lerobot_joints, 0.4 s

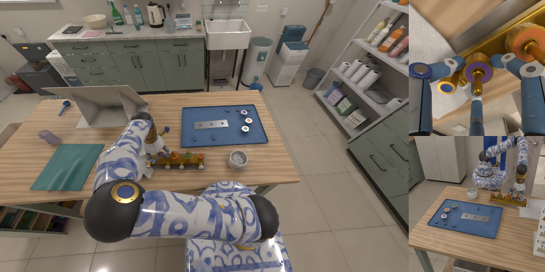R joints -95 57 -71 103 59 66 161, 373 342 947, 1 0 -100, -92 -39 -1, 41, tips 0 -28 146, 27 14 147, -24 13 145. Torso joints 573. Base. Head -4 54. Camera 13 146 1588, 59 -4 -81, -7 -100 0
{"j1.pos": -94.8, "j2.pos": 56.5, "j3.pos": -70.6, "j4.pos": 103.4, "j5.pos": 59.2, "j6.pos": 66.3, "j7.pos": 161.1, "grip.pos": 29, "thumb_x.pos": 0.0, "thumb_y.pos": -28.1, "thumb_z.pos": 145.9, "index_x.pos": 26.6, "index_y.pos": 14.4, "index_z.pos": 146.5, "middle_x.pos": -23.8, "middle_y.pos": 13.2, "middle_z.pos": 145.0, "t1.pos": 573.4, "forward.pos": 0.0, "left.pos": 0.0, "turn_left.pos": 0.0, "pan.pos": -4.0, "tilt.pos": 54.0}

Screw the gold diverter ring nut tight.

{"j1.pos": -92.1, "j2.pos": 49.8, "j3.pos": -64.6, "j4.pos": 103.0, "j5.pos": 51.6, "j6.pos": 62.2, "j7.pos": 120.0, "grip.pos": 34, "thumb_x.pos": 0.0, "thumb_y.pos": -32.1, "thumb_z.pos": 145.9, "index_x.pos": 29.6, "index_y.pos": 15.4, "index_z.pos": 146.5, "middle_x.pos": -26.8, "middle_y.pos": 15.2, "middle_z.pos": 145.0, "t1.pos": 573.1, "forward.pos": 0.0, "left.pos": -0.1, "turn_left.pos": 0.0, "pan.pos": -4.0, "tilt.pos": 54.0}
